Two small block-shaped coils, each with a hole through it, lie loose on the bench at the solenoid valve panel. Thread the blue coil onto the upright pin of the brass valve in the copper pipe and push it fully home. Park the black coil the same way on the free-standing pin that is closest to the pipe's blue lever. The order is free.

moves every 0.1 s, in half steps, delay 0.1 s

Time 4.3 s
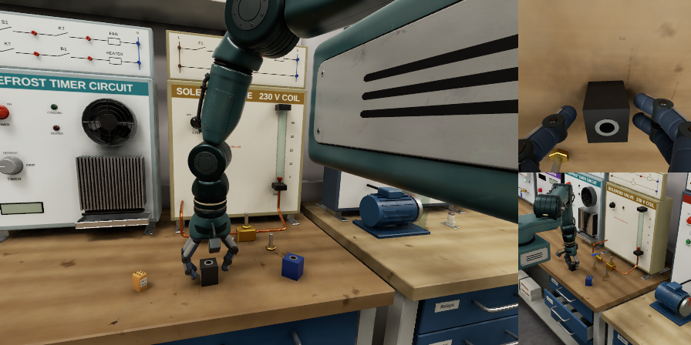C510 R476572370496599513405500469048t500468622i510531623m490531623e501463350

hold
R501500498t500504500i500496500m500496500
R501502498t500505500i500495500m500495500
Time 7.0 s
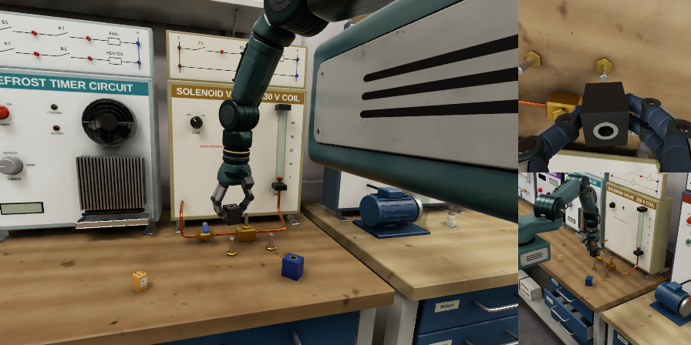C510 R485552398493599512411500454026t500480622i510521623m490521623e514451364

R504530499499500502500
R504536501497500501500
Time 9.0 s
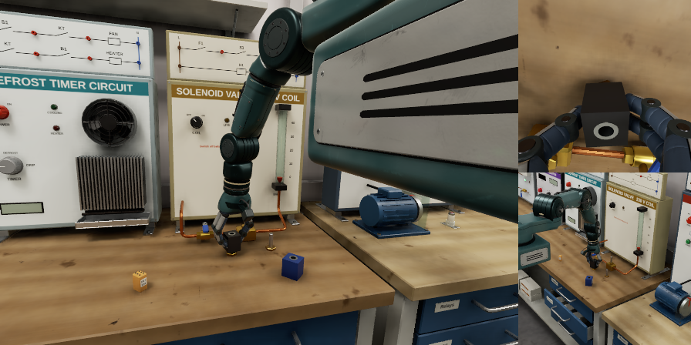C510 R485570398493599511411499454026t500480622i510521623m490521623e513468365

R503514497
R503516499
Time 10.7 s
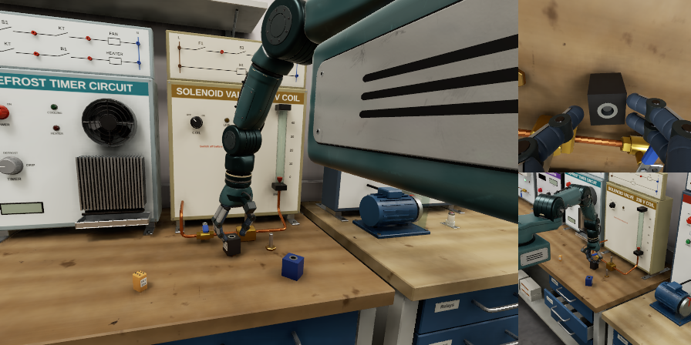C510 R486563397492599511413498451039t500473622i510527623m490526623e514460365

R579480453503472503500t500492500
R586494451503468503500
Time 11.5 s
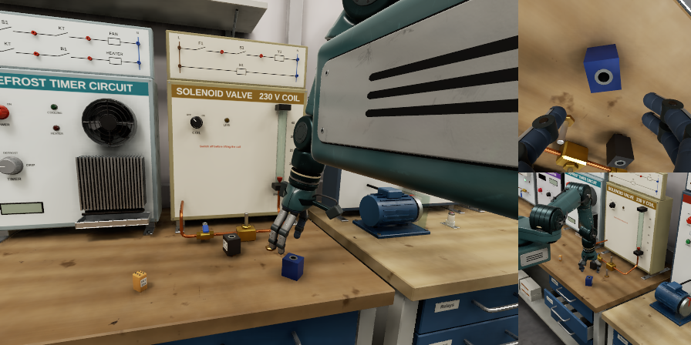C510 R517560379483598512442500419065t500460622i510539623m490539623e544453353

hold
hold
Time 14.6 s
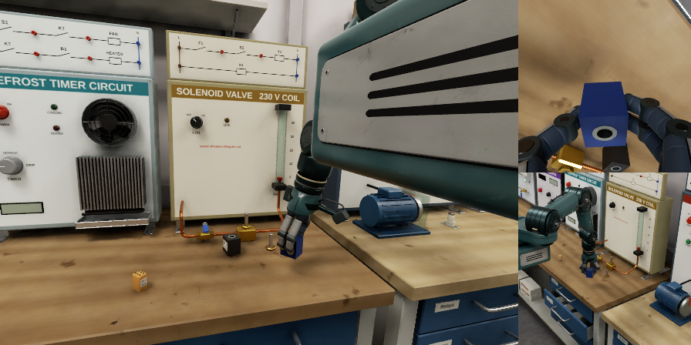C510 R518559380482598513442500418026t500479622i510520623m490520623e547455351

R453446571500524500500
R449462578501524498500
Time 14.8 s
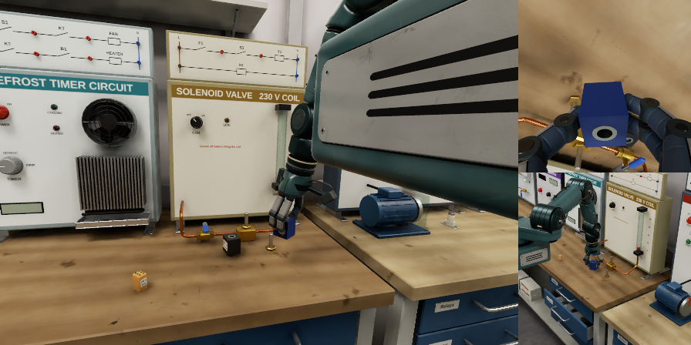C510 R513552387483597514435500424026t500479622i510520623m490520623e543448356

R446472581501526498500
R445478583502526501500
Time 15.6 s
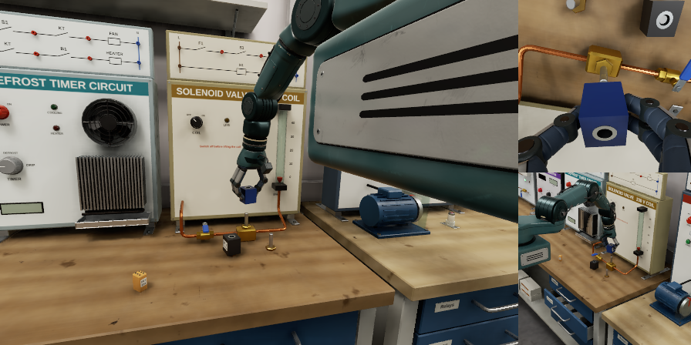C510 R492545419490598519413500451026t500479622i510520623m490520623e526455369

hold
hold
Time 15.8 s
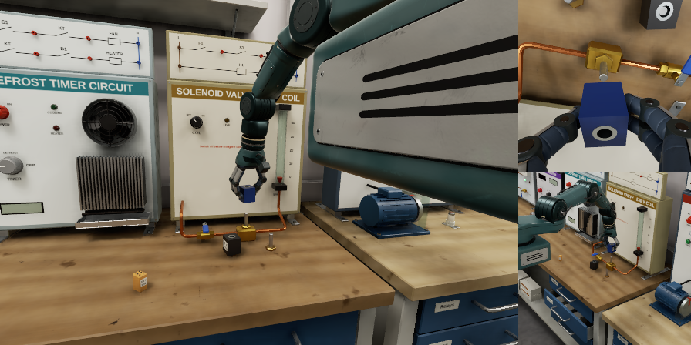C510 R492545419490598520412501453026t500479622i510520623m490520623e526455370

hold
R503514499499500502500
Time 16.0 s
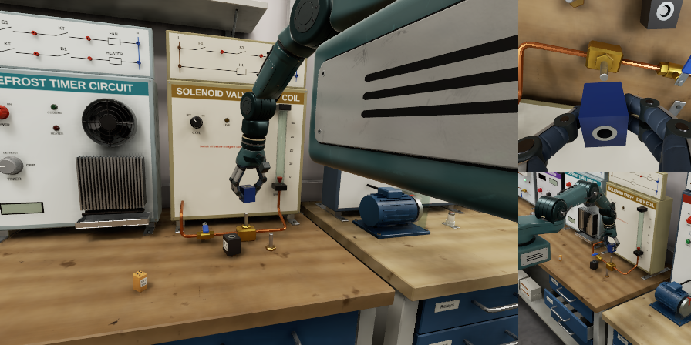C510 R492545419490598520412501453026t500479622i510520623m490520623e526455370

R503528499
R503532497497500501500
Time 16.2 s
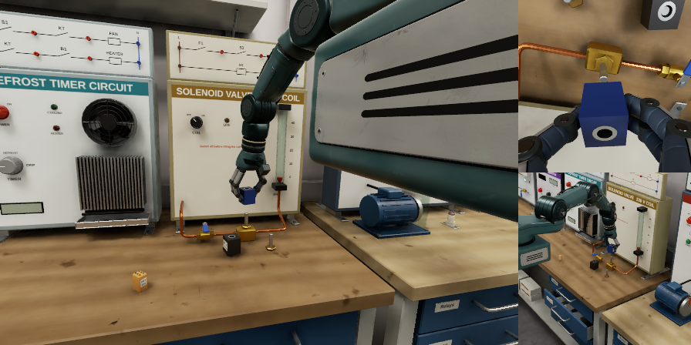C510 R492547419489598519412500453026t500479622i510520623m490520623e526457370

R503528497
R503520499499500502500
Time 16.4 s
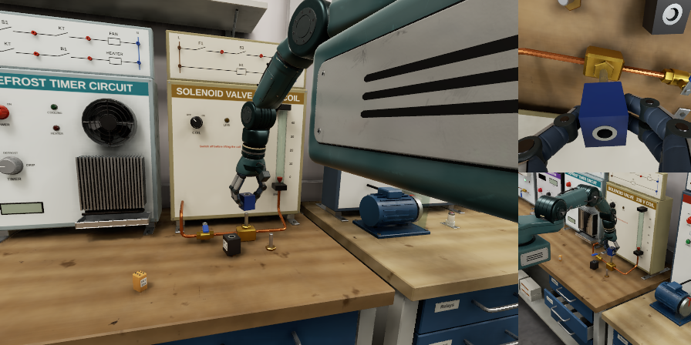C510 R492551419489598518412499453026t500479622i510520623m490520623e525460370

R503512499
R503510497
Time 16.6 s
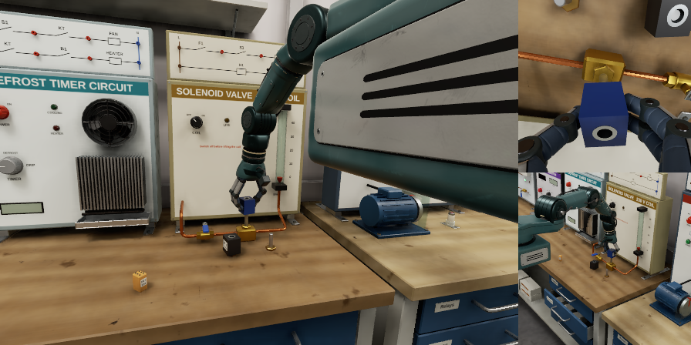C510 R492553420489598518412498453026t500479622i510520623m490520623e525462371

R503510497
hold
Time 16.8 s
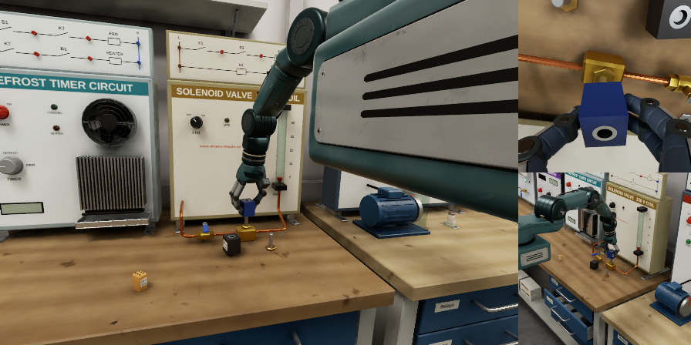C510 R492555419489598518412498453026t500479622i510520623m490520623e525464371

R503498499
R503496499
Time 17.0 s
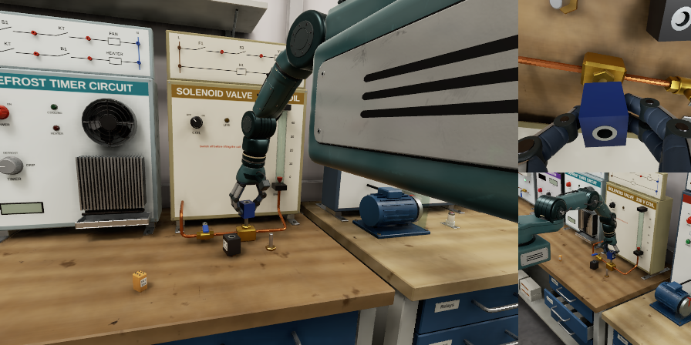C510 R492555419489598518412498453026t500479622i510520623m490520623e525465371

hold
R503498499
R503506499
R503516497
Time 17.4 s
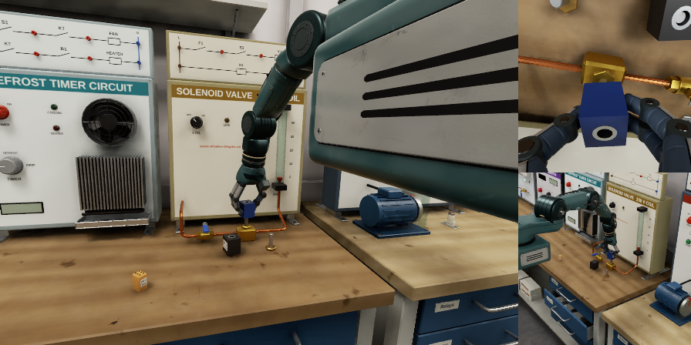C510 R492556420488598518412498453026t500479622i510520623m490520623e525466371

R501522496
R501522498
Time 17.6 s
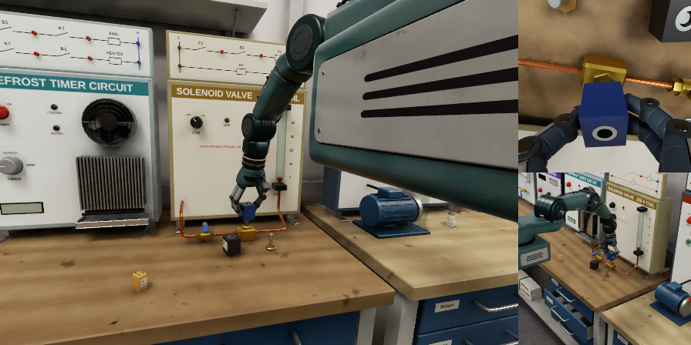C510 R492558419489598518412498453026t500479622i510520623m490520623e524467371

R503522497
R503520497
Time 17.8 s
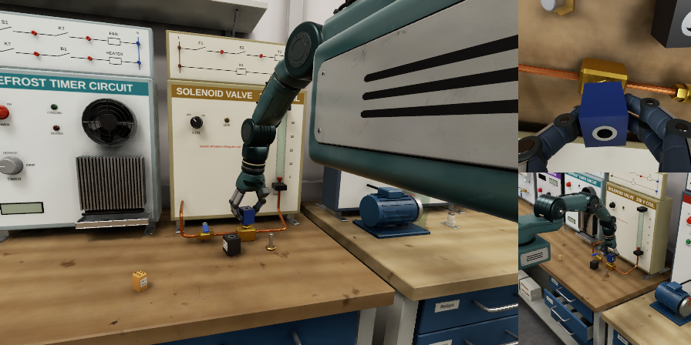C510 R492560419489598518412498453026t500479622i510520623m490520623e524470371

R503516499
R503520497
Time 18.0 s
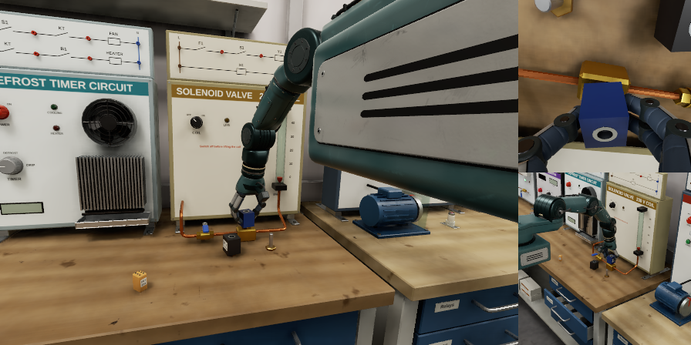C510 R492562420488598519412498453026t500479621i510520623m490520623e524472370

hold
hold
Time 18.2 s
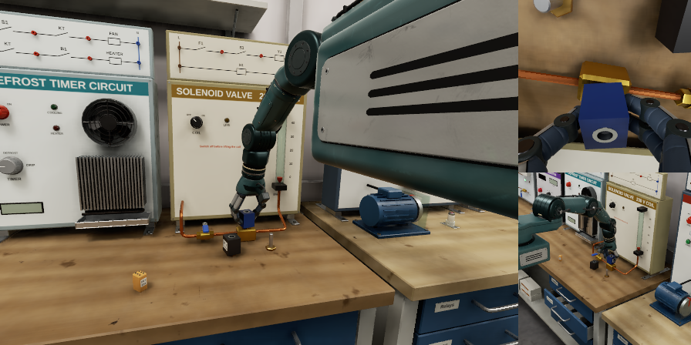C510 R492563419488597519412498453026t500479621i510520623m490520623e524473370

R503506497
R503496497
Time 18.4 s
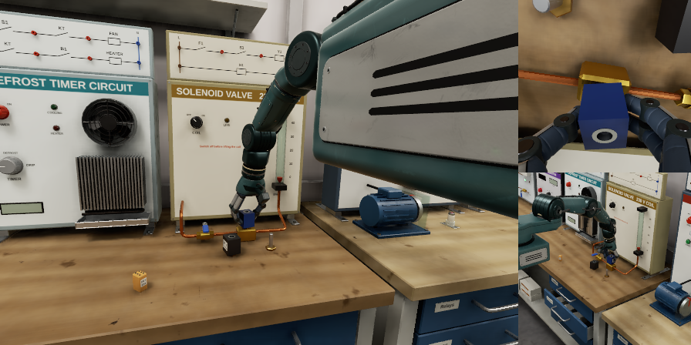C510 R492563420488597519412498453026t500479621i510520623m490519623e524473370

R503496497
hold
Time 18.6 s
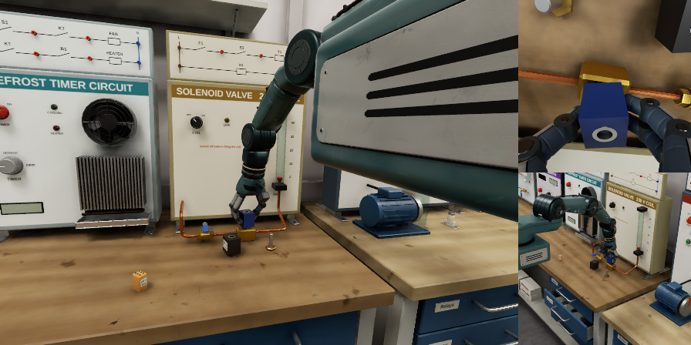C510 R492562420488598518412498453026t500479621i510520623m490520623e524472370

R503496497
hold
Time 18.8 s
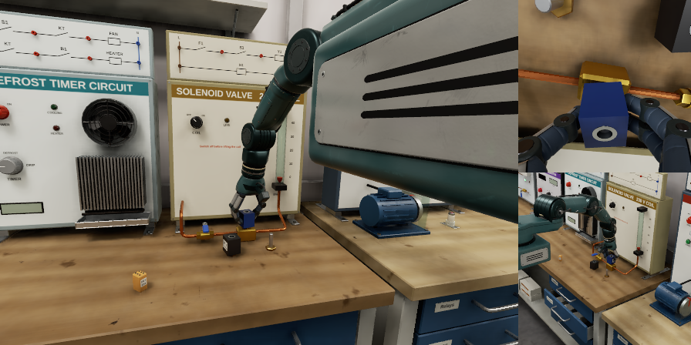C510 R492562419488598518412498453026t500479621i510520623m490520623e524471370

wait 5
Rt500513496i500490497m500490497
R503496497t500499500i500499500m500499500
R503494497t500499500i500501500m500501500
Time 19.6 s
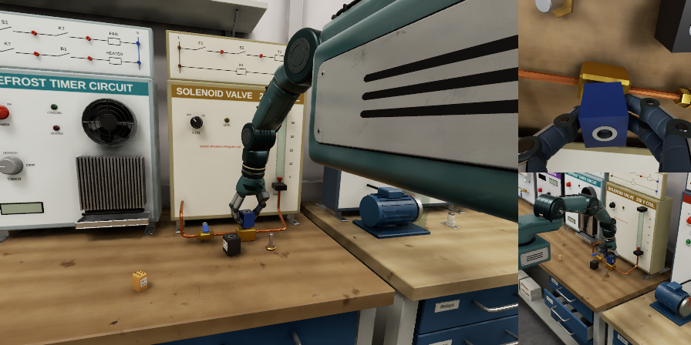C510 R492562419488598518412498453027t500479621i510520623m490520623e524471370

R503492497t500498500i500503500m500503500
R503478497t500497500i500504500m500504500
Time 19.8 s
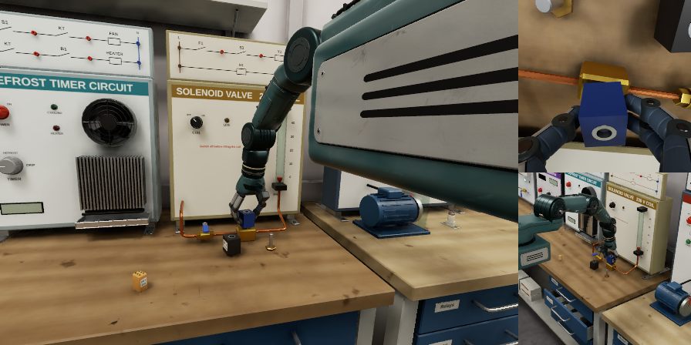C510 R492562419489598518412498453030t500476622i510521623m490521623e524471371

R503460497t500492500i500509500m500509500
R504440495t500484500i500516500m500516500
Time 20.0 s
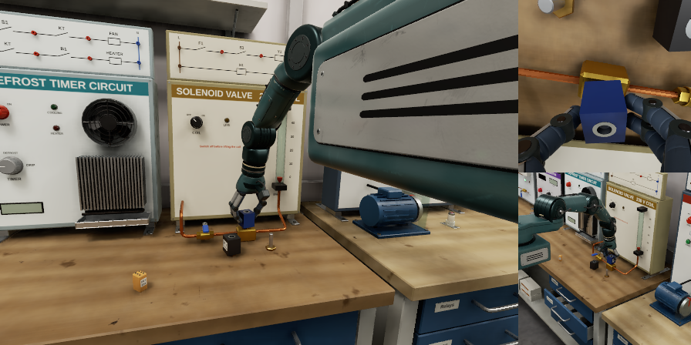C510 R492560419488598518412498453033t500476622i510523623m490523623e524469371

R504426493t500484501i500516500m500517500
R510422484t500489500
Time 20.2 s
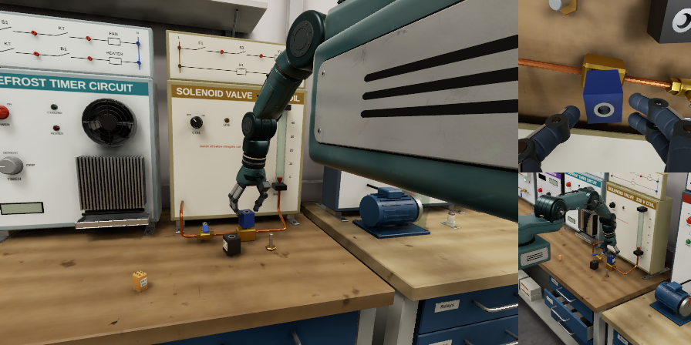C510 R493552419488598518412498453052t500466622i510533624m490533624e525459370

R514430477e522438484
R515450475
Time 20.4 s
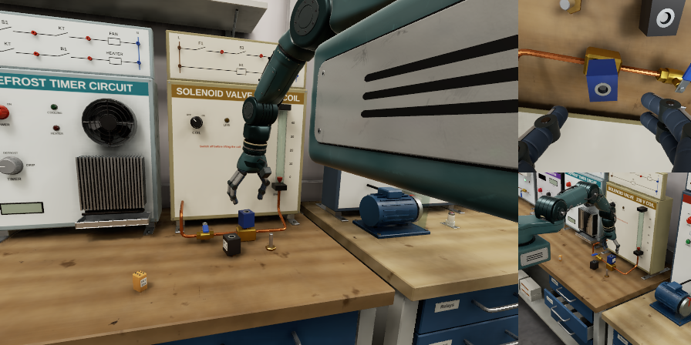C510 R493545418488598518412498453065t500460622i510539624m490539624e526454370

R511470479t500499500
R506486487i500501500
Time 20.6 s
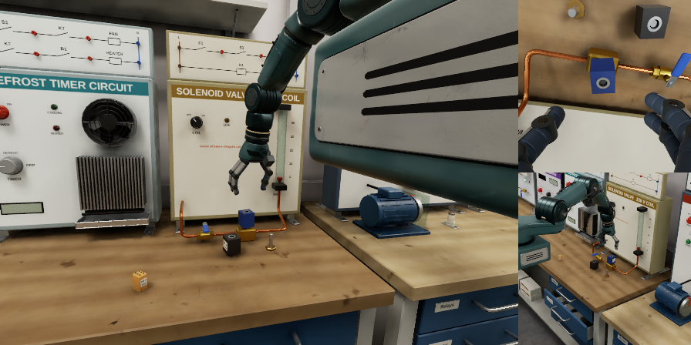C510 R495540415488598519412499453068t500458622i510540623m490541623e529449368

hold
hold
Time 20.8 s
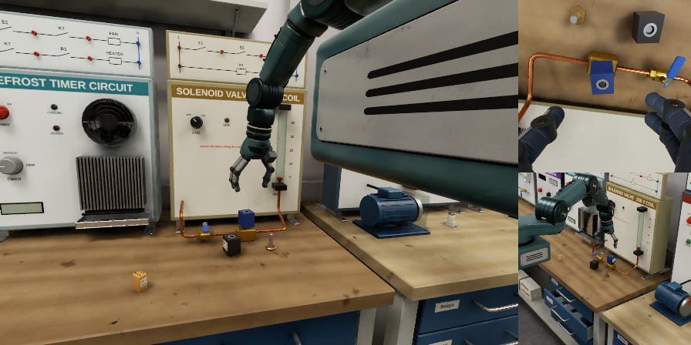C510 R495538413488598518412498453069t500458622i510541623m490542623e529447367

hold
hold
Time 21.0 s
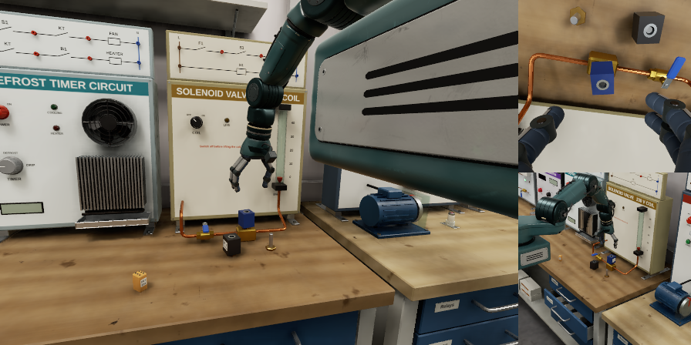C510 R495538414489598518412498453069t500458622i510541623m490542623e529447367

hold
hold
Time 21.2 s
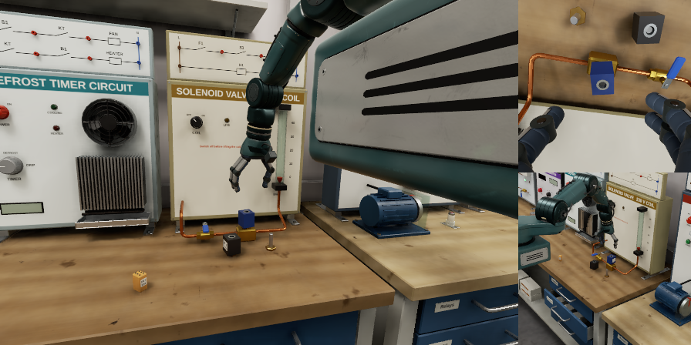C510 R495538414489598518412498453069t500458622i510541623m490542623e529447367

hold
hold
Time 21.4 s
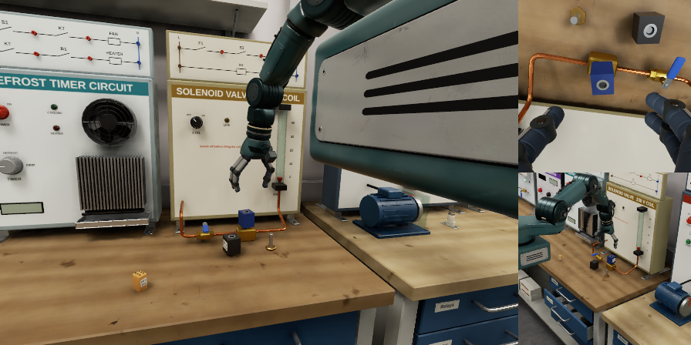C510 R495538414489598518412498453069t500458622i510541623m490542623e529447367

hold
hold
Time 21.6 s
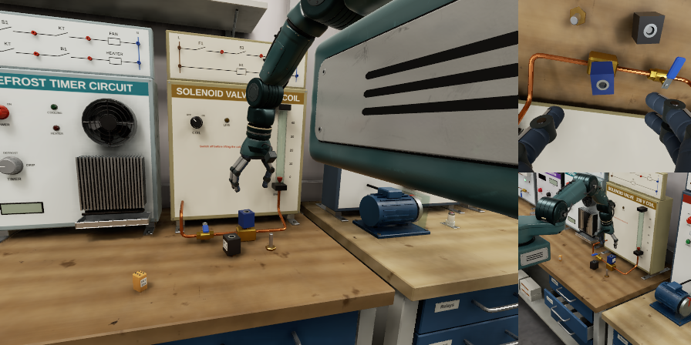C510 R495538414489598518412498453069t500458622i510541623m490542623e529447367

done
